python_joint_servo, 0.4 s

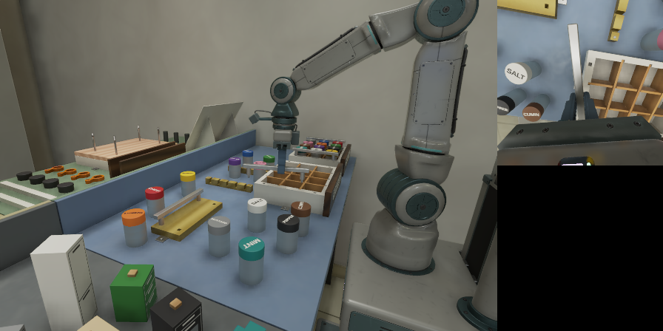R joints -19 -5 -24 126 -2 59 -17, 386 -35 126, 0 0 -100, 22 -97 0, 13. Torso joints 366. Base. Camera 181 673 363, 38 -87 -30, -91 -41 2
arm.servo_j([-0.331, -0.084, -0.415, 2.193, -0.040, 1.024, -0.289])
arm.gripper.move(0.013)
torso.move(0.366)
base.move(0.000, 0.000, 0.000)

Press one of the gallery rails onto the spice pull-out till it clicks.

arm.servo_j([-0.330, -0.165, -0.511, 2.278, -0.096, 1.013, -0.118])
arm.gripper.move(0.000)
